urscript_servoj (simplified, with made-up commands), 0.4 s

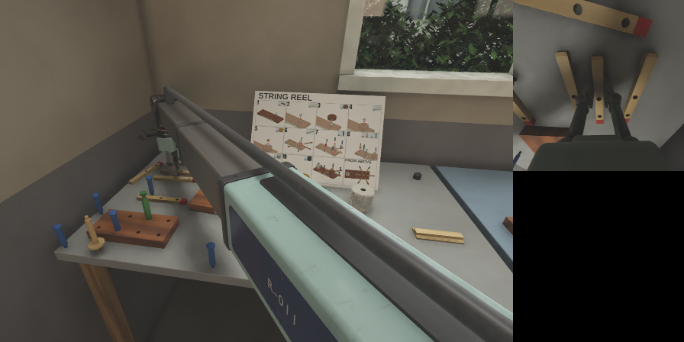R joints 55 86 248 252 0 -86 -55, 603 -782 16, 0 0 -100, 1 -100 0, 15. Torso joints 558. Base. Camera 192 23 494, 13 -86 -49, -99 -15 0
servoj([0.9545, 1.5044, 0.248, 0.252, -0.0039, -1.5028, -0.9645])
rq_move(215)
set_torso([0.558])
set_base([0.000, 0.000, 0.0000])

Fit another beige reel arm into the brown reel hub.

servoj([0.9757, 1.5481, 0.236, 0.240, -0.0039, -1.5472, -0.8432])
rq_move(233)
